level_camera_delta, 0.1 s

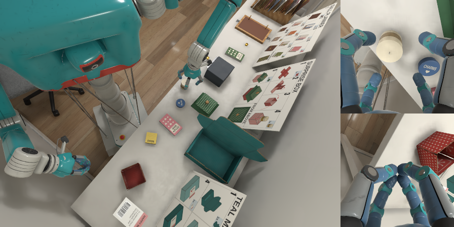R -278 745 47, 51 86 0, 61 -37 -70, 4, tips 0 -9 123, 9 0 124, 0 9 124, -9 0 124. L 156 773 475, 0 100 0, 93 0 -36, 74, tips 0 44 123, 44 0 123, 0 -43 123, -43 0 123. Base. Camera 856, 7 93 35, 100 -8 0

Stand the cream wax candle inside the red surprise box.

R500500500500500500499t500500500i499500500m500499500r501500500 L498504501500500500499t500498500i498500500m500502500r502500500 B500500500
